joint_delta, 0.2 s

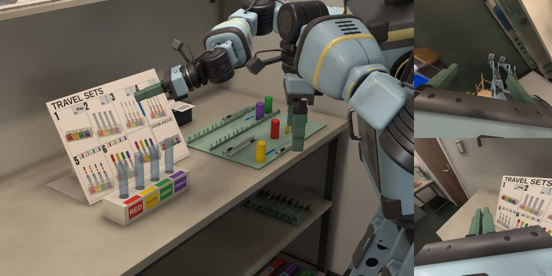R joints 107 19 -105 96 21 -66 98, 635 -21 321, 92 12 -36, 12 -99 -3, 5. L joints 117 76 -76 134 -66 108 -117, 280 324 381, 0 0 -100, 0 -100 0, 110. Torso joints 502. Base. Camera 385 1348 807, 5 -92 -40, -100 -6 1

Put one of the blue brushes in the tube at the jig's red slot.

R455459486449307479603495 L498500499500498499499500
